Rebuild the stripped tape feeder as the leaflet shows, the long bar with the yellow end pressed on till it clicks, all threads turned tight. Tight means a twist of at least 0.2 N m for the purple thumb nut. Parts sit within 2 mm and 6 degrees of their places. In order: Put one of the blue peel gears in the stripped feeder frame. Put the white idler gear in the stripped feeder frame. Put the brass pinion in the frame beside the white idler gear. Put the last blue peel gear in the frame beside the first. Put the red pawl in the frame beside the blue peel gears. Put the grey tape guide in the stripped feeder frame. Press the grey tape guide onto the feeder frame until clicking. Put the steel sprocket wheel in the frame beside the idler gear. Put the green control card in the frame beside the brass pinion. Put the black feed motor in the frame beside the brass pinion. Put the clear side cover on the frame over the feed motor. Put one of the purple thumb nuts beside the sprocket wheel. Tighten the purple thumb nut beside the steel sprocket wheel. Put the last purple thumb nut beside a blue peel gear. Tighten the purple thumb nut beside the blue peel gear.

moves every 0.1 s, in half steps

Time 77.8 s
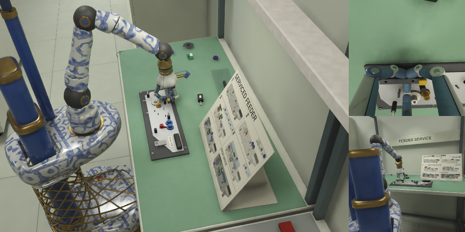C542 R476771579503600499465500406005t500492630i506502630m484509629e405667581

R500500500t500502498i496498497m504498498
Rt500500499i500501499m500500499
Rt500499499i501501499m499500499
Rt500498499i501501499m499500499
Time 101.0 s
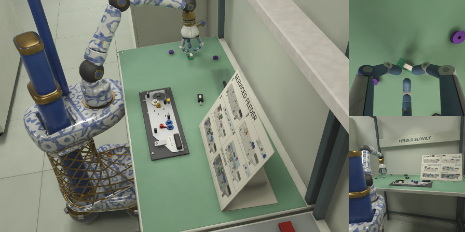C542 R503763666500600500519500402025t500479632i518510632m482510633e428680644

R502512499
R502524496502502499500
R502532496
R500530500500502500500
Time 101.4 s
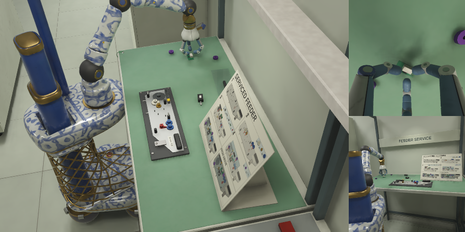C542 R504767666500600500518500402025t500479632i518510632m482510633e429681645

R500524500
R500516500
hold
R500502500
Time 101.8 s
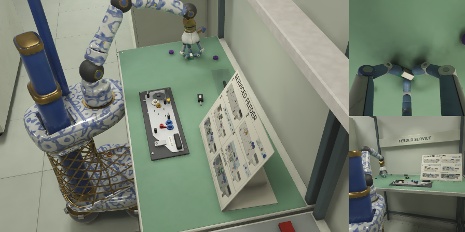C542 R504772666500600500517500401025t500479632i518510632m482510633e429682645

Rt500503500i498499500m502499500
Rt500505500i496498500m504497500
hold
Rt500504500i496498500m504497500
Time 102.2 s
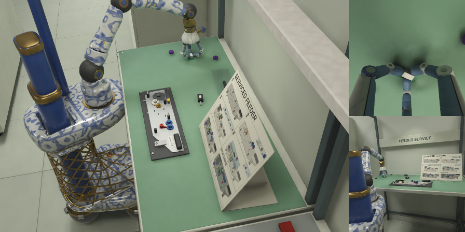C542 R504772666500600500517500401017t500484632i514508632m486508633e430682645

Rt500503500i496498500m505498500
Rt500504500i496498500m505498500
Rt500500499i499499499m502499499
Rt500501498i496498496m504498496
Rt500503497i493496495m507496494
